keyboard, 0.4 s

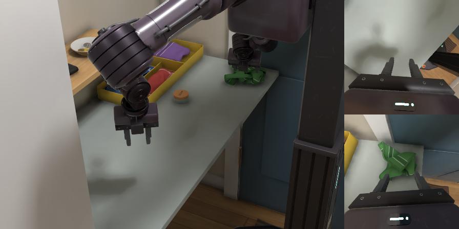R 240 915 1665, 17 78 61, 96 0 -26, 69. L -119 832 1131, -2 97 26, 99 0 11, 42. Base. Camera 995, -2 55 83, 100 3 0

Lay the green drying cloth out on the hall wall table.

R> d6 f8 w35 k5 q2 j1 z3
